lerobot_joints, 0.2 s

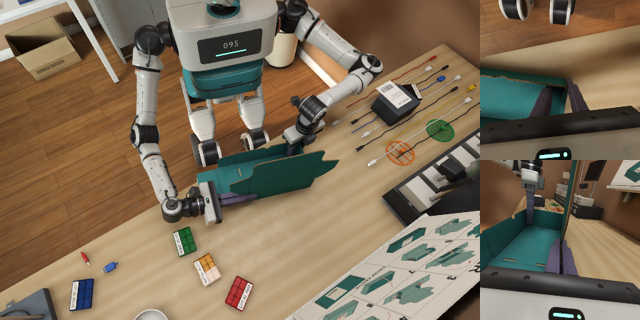R joints 42 21 -26 63 -71 80 -81, 555 -41 56, 0 98 -21, 100 0 1, 3. L joints 73 39 -70 108 -98 103 -100, 425 161 28, -3 -1 -100, -25 97 0, 32. Torso joints 228. Base. Camera 840 -159 929, -43 12 -90, 27 96 0
{"right_j1.pos": 42.4, "right_j2.pos": 21.3, "right_j3.pos": -26.3, "right_j4.pos": 63.3, "right_j5.pos": -70.6, "right_j6.pos": 79.8, "right_j7.pos": -81.0, "right_grip.pos": 2, "left_j1.pos": 72.8, "left_j2.pos": 39.2, "left_j3.pos": -69.8, "left_j4.pos": 108.1, "left_j5.pos": -98.1, "left_j6.pos": 102.8, "left_j7.pos": -99.6, "left_grip.pos": 25, "t1.pos": 228.1, "forward.pos": 0.0, "left.pos": 0.0, "turn_left.pos": 0.0}

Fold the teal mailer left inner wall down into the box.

{"right_j1.pos": 43.2, "right_j2.pos": 20.5, "right_j3.pos": -26.9, "right_j4.pos": 62.0, "right_j5.pos": -70.2, "right_j6.pos": 81.5, "right_j7.pos": -81.4, "right_grip.pos": 0, "left_j1.pos": 73.6, "left_j2.pos": 38.9, "left_j3.pos": -70.7, "left_j4.pos": 107.8, "left_j5.pos": -99.3, "left_j6.pos": 102.1, "left_j7.pos": -110.2, "left_grip.pos": 18, "t1.pos": 227.9, "forward.pos": -0.2, "left.pos": 0.0, "turn_left.pos": 0.0}
